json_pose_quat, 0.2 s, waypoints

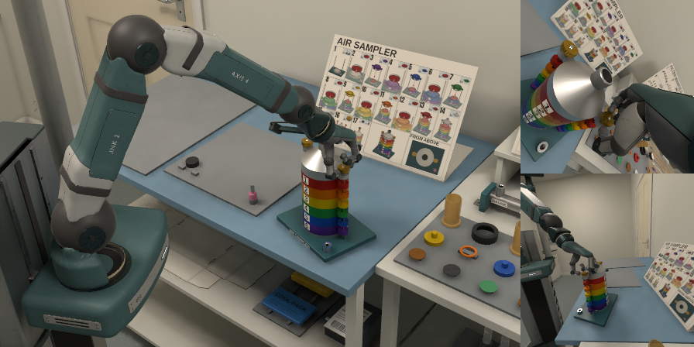R 479 376 201, 20 -13 -97, 51 86 -1, 19, tips 16 23 106, 17 70 108, 6 44 74. Base. Camera 658 -908 1085, -23 80 -56, 97 24 -6
{"arm": {"position": [0.479, 0.376, 0.201], "rotation": [0.114, 0.262, 0.958, -0.035], "gripper": 0.019, "thumb": [0.016, 0.023, 0.106], "index": [0.017, 0.070, 0.108], "middle": [0.006, 0.044, 0.074]}, "base": [0.000, 0.000, 0.000]}

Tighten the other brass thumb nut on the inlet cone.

{"arm": {"position": [0.479, 0.376, 0.202], "rotation": [0.113, 0.264, 0.957, -0.035], "gripper": 0.010, "thumb": [0.018, 0.030, 0.106], "index": [0.018, 0.065, 0.107]}}
